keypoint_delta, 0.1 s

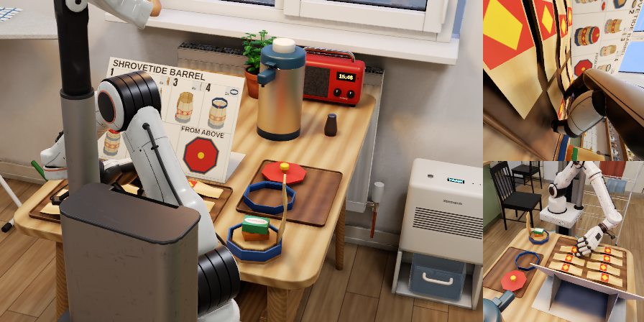R -180 997 1597, 75 64 -18, 25 -2 97, 38, tips 21 25 177, 21 108 178, 9 62 105, -14 57 94, -30 55 85. Base. Camera 1772, 2 47 88, 100 -4 0

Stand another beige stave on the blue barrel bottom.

R499499499501500505499500496t499500500i500500500m500500500r500500500l501500500
